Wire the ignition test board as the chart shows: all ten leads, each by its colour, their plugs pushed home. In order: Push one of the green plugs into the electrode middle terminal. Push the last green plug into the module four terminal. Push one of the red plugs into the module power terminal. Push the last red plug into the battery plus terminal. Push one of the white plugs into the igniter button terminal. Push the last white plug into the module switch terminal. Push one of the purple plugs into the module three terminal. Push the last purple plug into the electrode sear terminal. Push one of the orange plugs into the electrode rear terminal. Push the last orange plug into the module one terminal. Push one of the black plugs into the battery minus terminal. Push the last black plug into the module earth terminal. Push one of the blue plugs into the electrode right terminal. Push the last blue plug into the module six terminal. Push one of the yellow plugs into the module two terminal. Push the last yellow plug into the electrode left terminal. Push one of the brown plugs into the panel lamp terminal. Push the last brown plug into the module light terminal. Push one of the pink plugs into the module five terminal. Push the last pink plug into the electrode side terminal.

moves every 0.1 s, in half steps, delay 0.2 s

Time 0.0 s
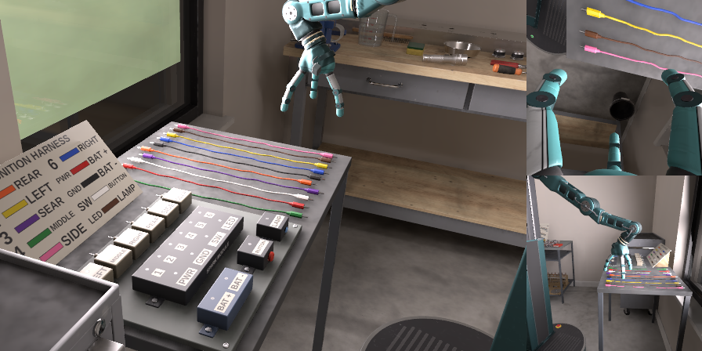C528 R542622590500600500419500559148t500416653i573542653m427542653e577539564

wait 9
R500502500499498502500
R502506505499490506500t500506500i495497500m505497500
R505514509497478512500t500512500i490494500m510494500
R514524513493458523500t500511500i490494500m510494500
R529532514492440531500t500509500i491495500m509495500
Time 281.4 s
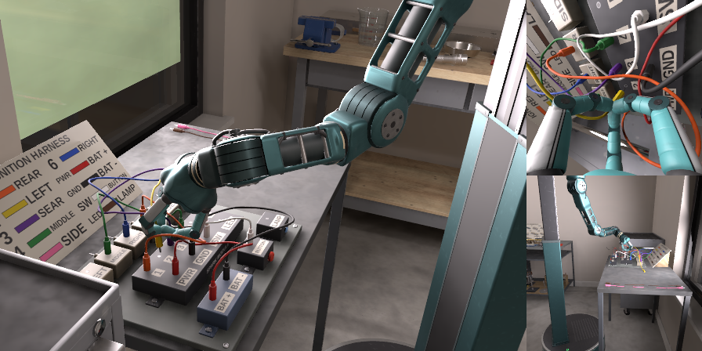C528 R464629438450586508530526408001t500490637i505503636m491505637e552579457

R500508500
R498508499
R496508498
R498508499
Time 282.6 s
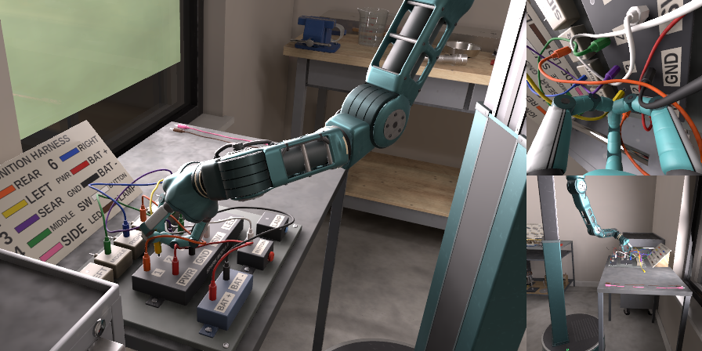C528 R464633438446584508529527408001t500490637i505503636m491505637e552579457

R502514501
R502522501
R502528501
R503536504
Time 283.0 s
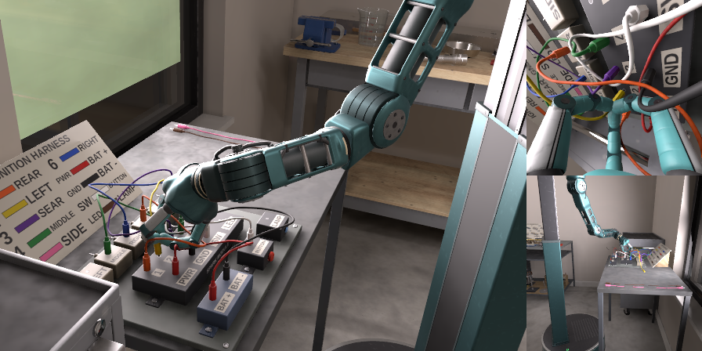C528 R464633438446584508529527408001t500490637i505503635m491505637e552579456

R503538504
R503540504
hold
hold
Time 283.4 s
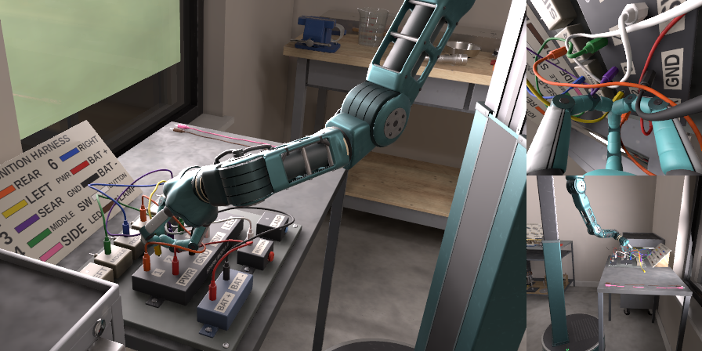C528 R464634438444583508528527408001t500489637i504502634m490506637e551578456

R498536508501500494500
R493536510
R494536504
R495536497
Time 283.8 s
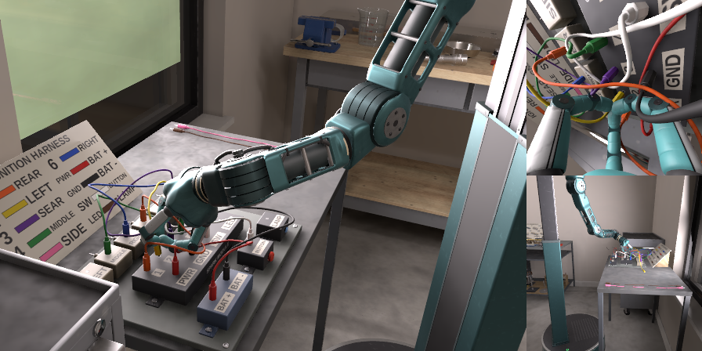C528 R464635438445583507529527408001t500489636i504502634m490506637e551578456

R499536493
R504536491
R510536494
R514536498
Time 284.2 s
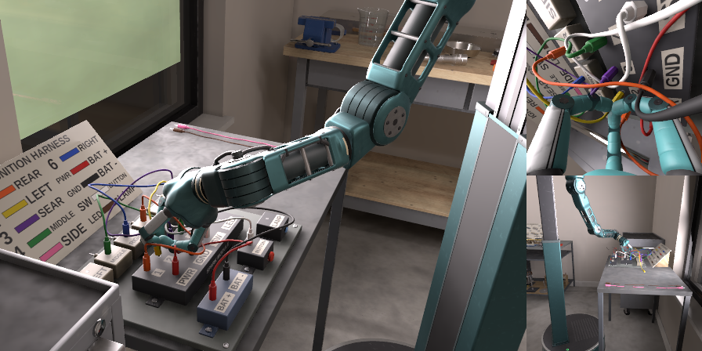C528 R464635437445583508528527408001t500489636i504502634m490506637e551578455

R513536506
R509532513
R501530516
R494524517
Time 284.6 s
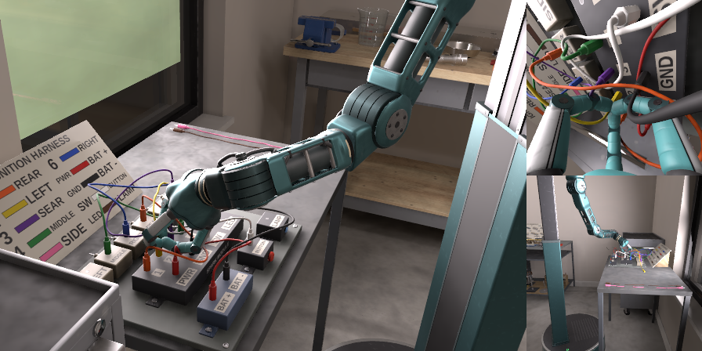C528 R465636437445583507529527408001t500489637i503502634m490506637e552579456

R489524513
R487524509
R491524505
R496524503
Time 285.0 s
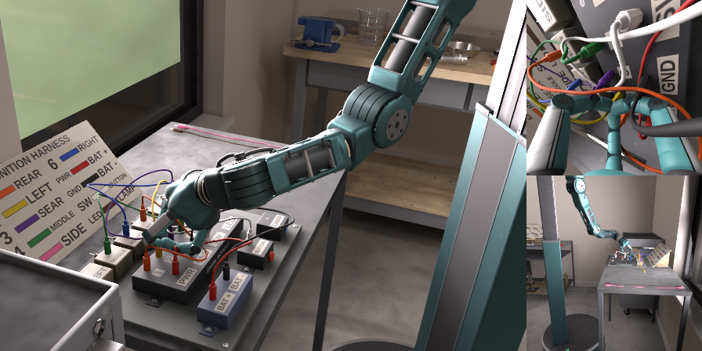C528 R465636438445584507529527408001t500489637i504502634m490506637e551579456

R496524503
R496524503
R496524503
R496524503
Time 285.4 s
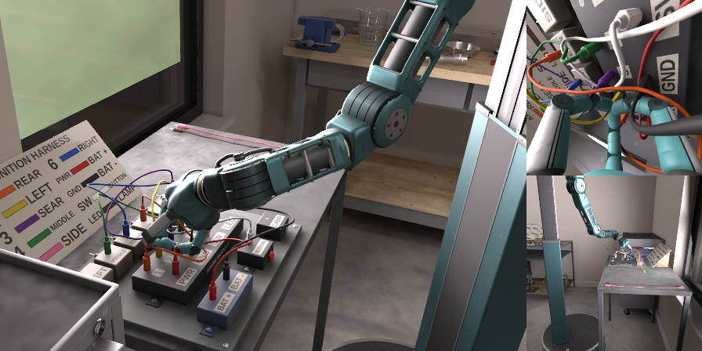C528 R465636438445583508529527408001t500489637i503502634m490506637e552579456

R496522503i488493490
R496512503501500498500t500510494i492496494m512493490
R498500504t500502497i502501499m504498495
R504488502500502500500t500497499i509505502m498501499
R513472500t500496500i510506503m497502500
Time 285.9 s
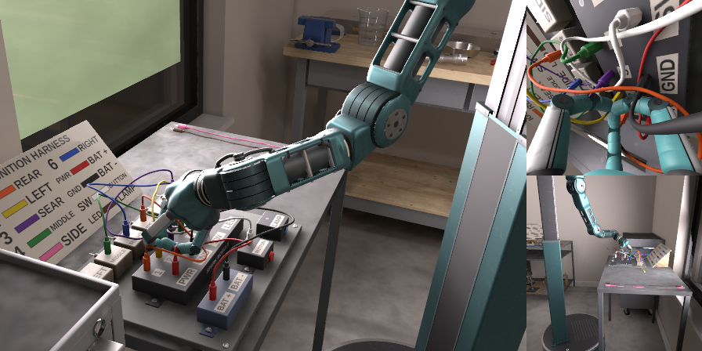C528 R465636438446583508529527408001t500489637i504502634m490506637e552579456

R530446497496502503500t500495501i510506503m496503501
R538424496489508508500i507504502
R522408500469524523500t500499500i502501500m499501500
R497406507449540537500i499500500
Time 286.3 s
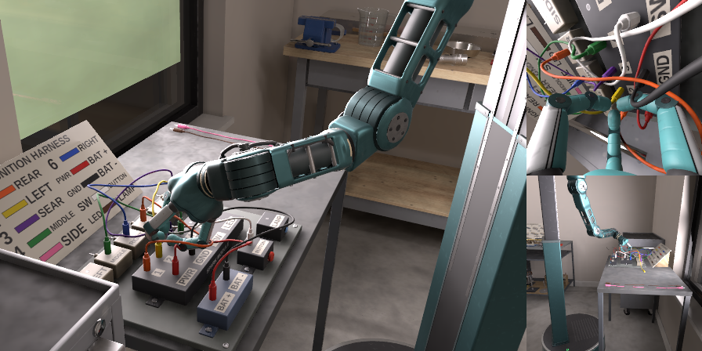C528 R469626437444582507525525407015t500484636i515508637m487508637e557582459

R468426525434554550500
R449448542427564556500i499499500
R443466563426570557500
R445474578428572557500
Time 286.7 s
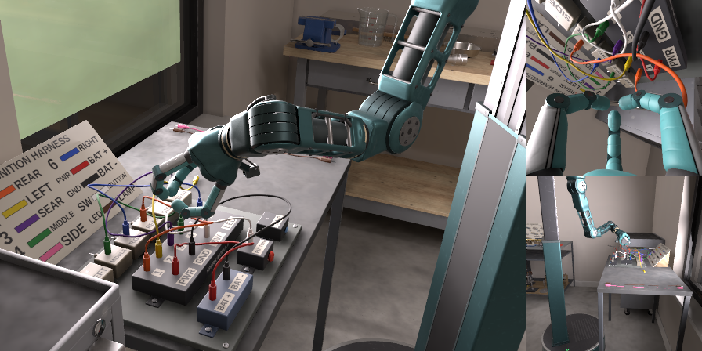C528 R466611440424565498494491401015t500484636i514508637m487508637e560584463

R454484591431574556500
R462488602430576557500
R476494610431578556500
R488496616432580554500
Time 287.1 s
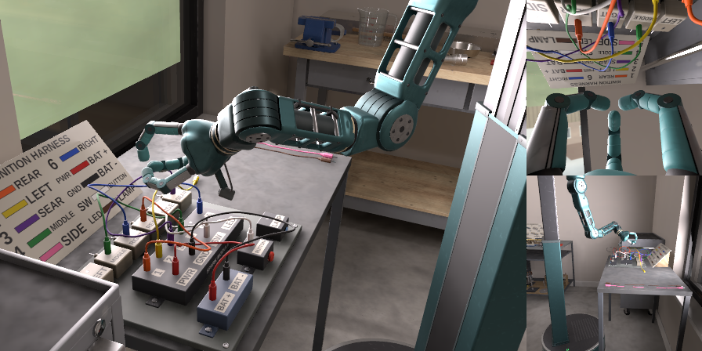C528 R454605457407534517464436432015t500484636i514508637m487508637e558584467

R501496618433582552500
R511498616435582551500
R520502610436584549500
R528504602435586548500
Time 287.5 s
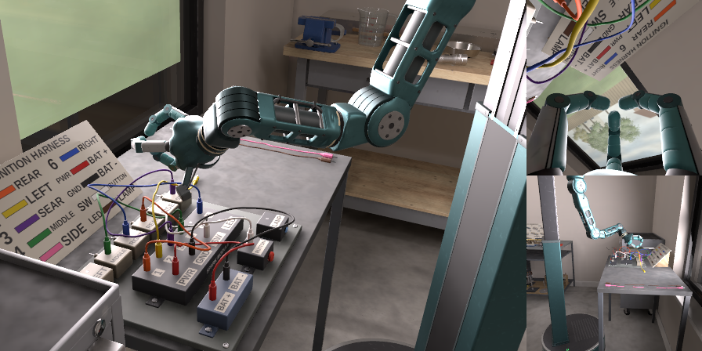C528 R452603482419518556474404493014t500484636i514508636m487508637e555584471

R536504591435586547500
R540508579435588547500
R541512562436588545500
R539516548435588542500
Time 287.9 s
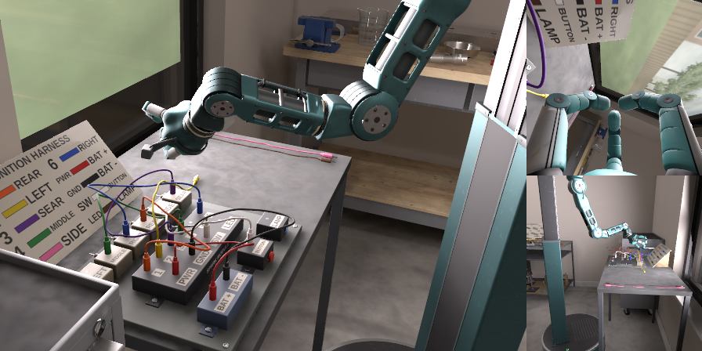C528 R461605505462534586525414545014t500484636i514508636m487508637e551582475

R534524530436588540500
R527534517437588539500
R519554502441582536500
R509570495448572530500
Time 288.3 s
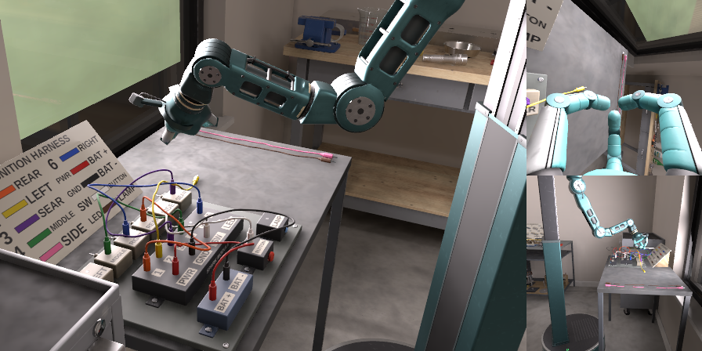C528 R469611512500567574575451544014t500484636i514508636m487508637e546580480

R503576493464546520500
R501570494481522511500
R502552496494508504500
R501532498
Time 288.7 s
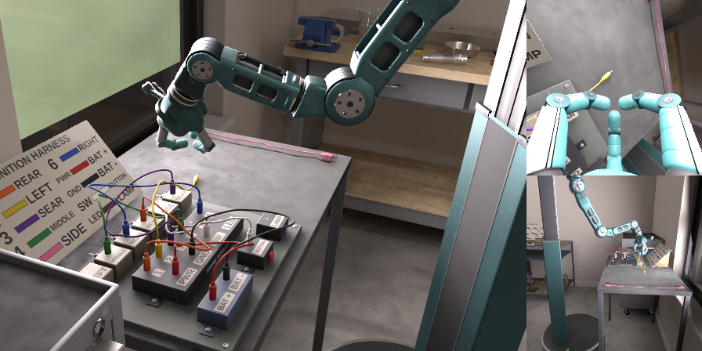C528 R470624511511585552593473525014t500484636i514508636m487508637e545580483

R500514500
hold
R500500500
hold
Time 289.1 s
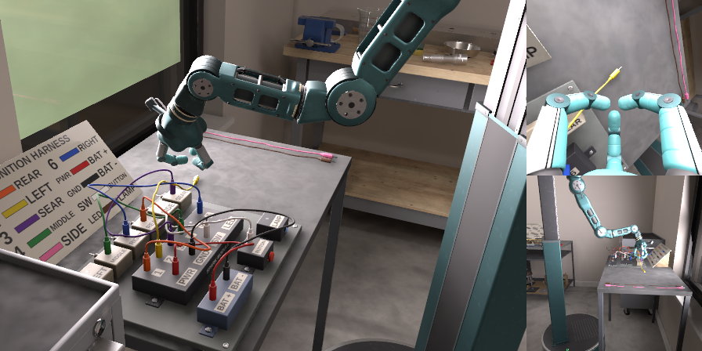C528 R470630511512586550594474523014t500484636i514508636m487508637e546580483

R500502500
R499510511500496500500
R499522521500494500500
R500534529500492500500
R500546533500492500500
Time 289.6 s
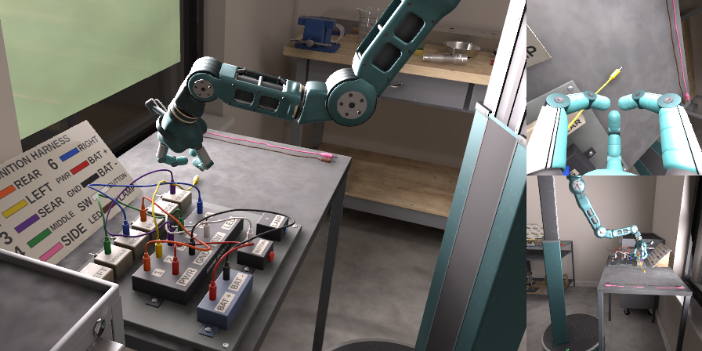C528 R470632512511586551593474525014t500484636i514508636m487508637e546580484

R499556535499490502500
R499560535499490502500
R501554529
R500542522
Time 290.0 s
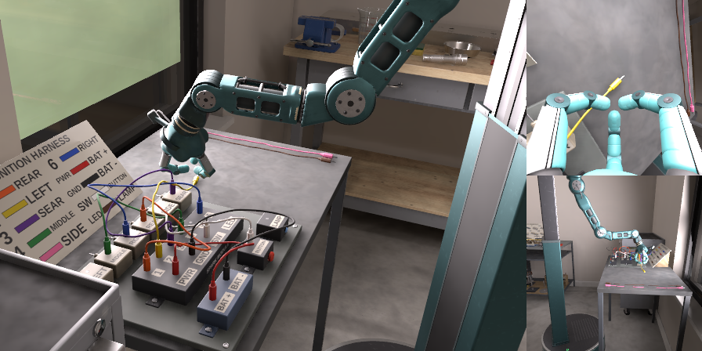C528 R469643520507586551591474531014t500484636i514508636m487508637e546580487

R501530516
R503522512
R501512512
R502506510
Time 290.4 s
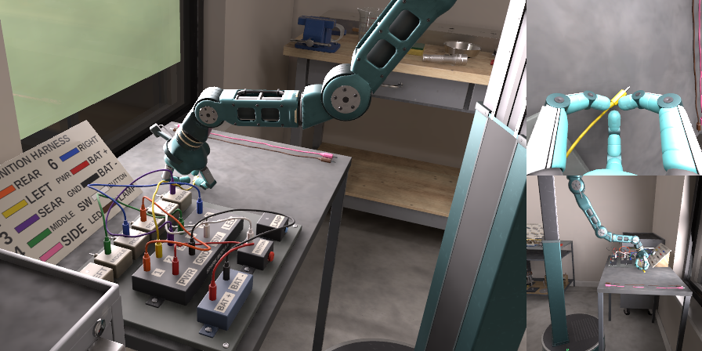C528 R470650523507586551591474532014t500484636i514508636m487508637e545579489

hold
R501504503
hold
hold
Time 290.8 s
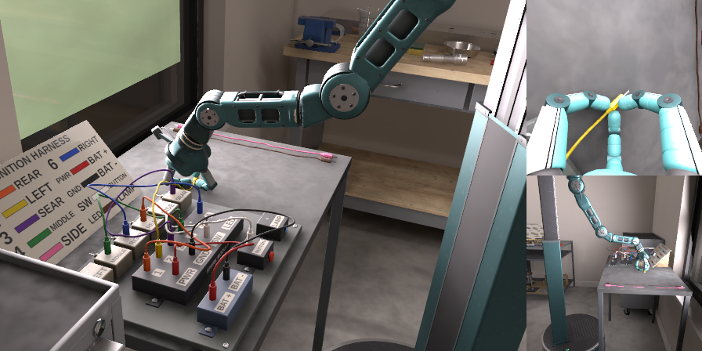C528 R470651525506586551591474532014t500484636i514508636m487508636e545579489

Rt500501500i499499500m500500501
Rt500505500i496497500m504498500
Ri499500500
Rt500505500m500500499
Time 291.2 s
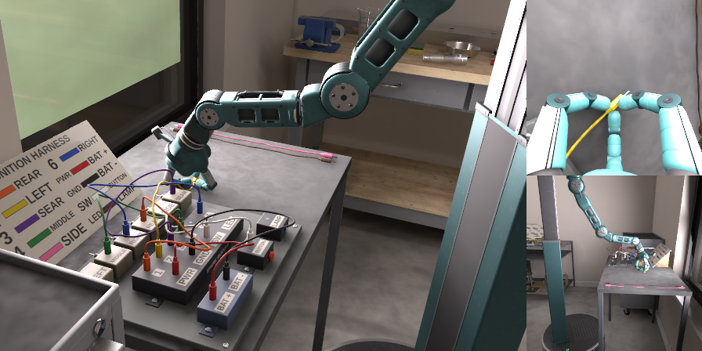C528 R470651525506586551591474532012t500486636i513508637m487507637e544579489

Rt500502498i497498498m503498497
Rt500502497i495497497m505497496
hold
Ri497499499m504498498
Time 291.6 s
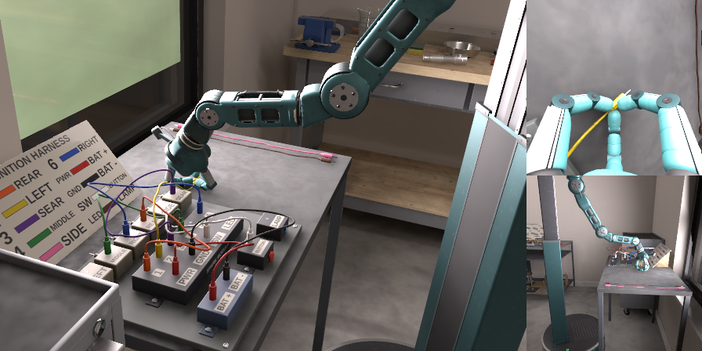C528 R470651525506586551591474532008t500489636i511506635m488507636e544579489

Ri499500501
R501500498t500503498m504498497
R501496498i499499501
R500486500t500504497m505497496
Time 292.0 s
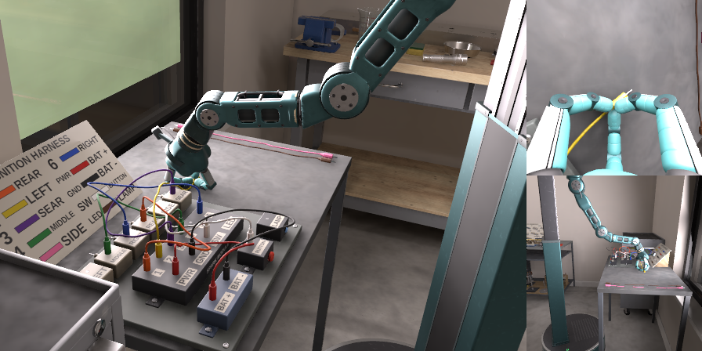C528 R470651525506586551591474532006t500489636i509505634m490506636e545579489

R500474500i498499500m506496496
R500460500t500506496i496498498m507495495
R500452500t500505497i494497496
R500454500t500503498i497498498m505497497
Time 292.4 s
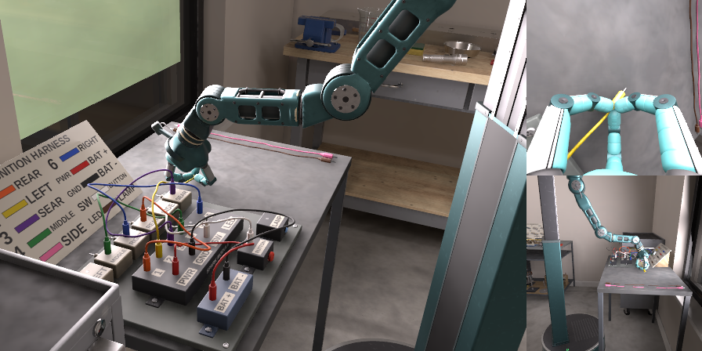C528 R470646525506586551591474532003t500490635i507504634m491505635e546580489

R500464500t500504498i497498498m506496496
R500478500t500505498
hold
R500498500i497498498m507496495
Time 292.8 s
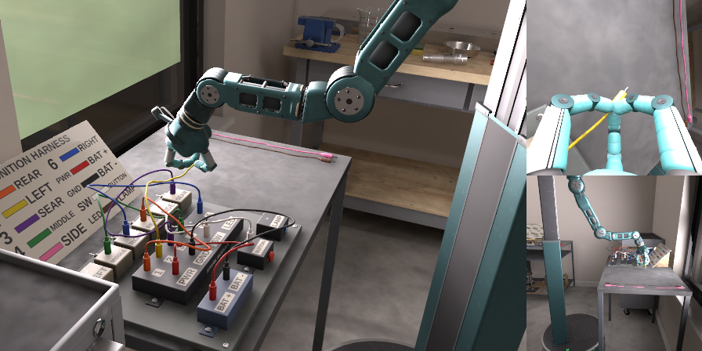C528 R470639525506586551591475532002t500490635i506503633m491505635e547581489

Rt500505497
Ri496498500
hold
Ri496498501
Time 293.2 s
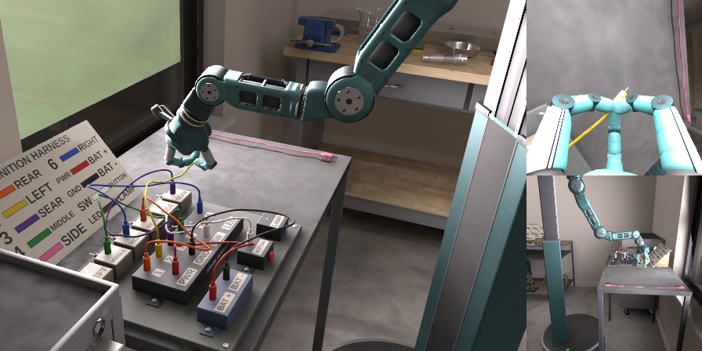C528 R470638525506586551591474532001t500490636i506503634m491505636e547580489

hold
Ri496498500
Ri496498500
Ri496498500
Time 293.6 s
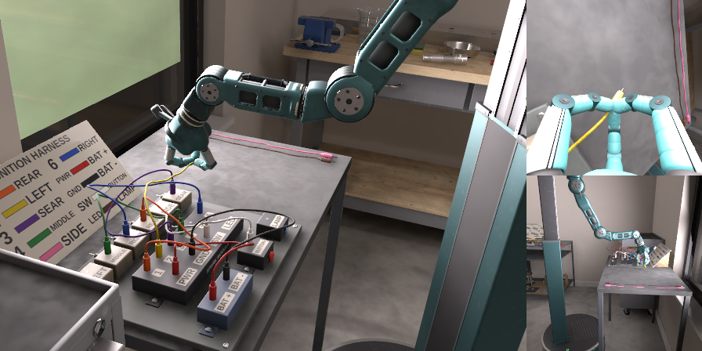C528 R470638525506586551591474532001t500490636i505503636m491505636e547580489

hold
hold
hold
R500482500t500501500i498499499m501500500
